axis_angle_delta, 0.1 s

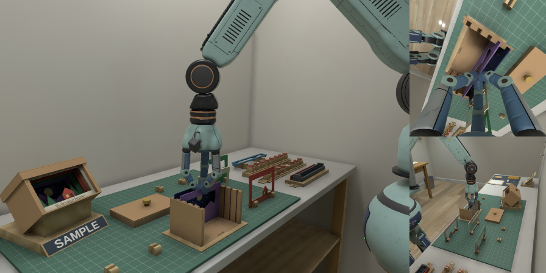R 380 247 106, -1 1 -100, 100 0 -1, 1, tips 0 -9 147, 6 5 146, -6 5 146. Base. Camera -72 778 349, 63 -75 -17, -76 -65 2

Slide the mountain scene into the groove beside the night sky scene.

position: -0.1 0.0 0.8; gripper: 0.7; thumb: 0.0 -0.4 0.0; index: 0.4 0.2 0.0; middle: -0.3 0.2 0.0
base: 0.0 0.0 0.0
